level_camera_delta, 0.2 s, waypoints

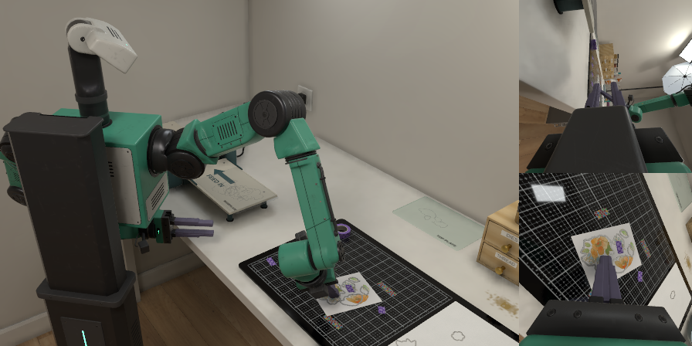R 166 818 904, 42 79 45, 90 -41 -12, 0. L -135 777 1104, 100 1 -6, 1 -100 0, 20. Camera 841, 0 49 87, 100 0 0

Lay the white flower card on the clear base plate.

R493502517500500500500 L517514423500528500503
